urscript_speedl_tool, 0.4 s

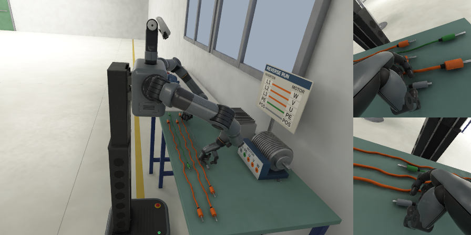R 250 766 998, 4 97 -23, -98 8 16, 12, tips 17 27 107, 26 66 109, 6 44 75, -13 40 67. L 151 767 1571, -3 97 24, 87 -9 49, 12, tips 17 -26 108, 26 -66 109, 6 -44 75, -13 -40 67. Base. Camera 784, 4 43 90, 100 -9 0

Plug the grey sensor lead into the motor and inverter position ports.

speedl(in_tool([0.004, 0.000, 0.042, 0.00, 0.00, 0.00]), a=5) # right
rq_move(224) # right
set_thumb([0.000, 0.000, 0.000]) # right
set_index([0.000, 0.000, 0.000]) # right
set_middle([0.000, 0.000, 0.000]) # right
set_ring([0.000, 0.000, 0.000]) # right
speedl(in_tool([0.006, 0.000, 0.044, 0.00, 0.00, 0.00]), a=5) # left
rq_move(223) # left
set_thumb([0.000, 0.000, 0.000]) # left
set_index([0.000, 0.000, 0.000]) # left
set_middle([0.000, 0.000, 0.000]) # left
set_ring([0.000, 0.000, 0.000]) # left
set_base([0.000, 0.000, 0.000])
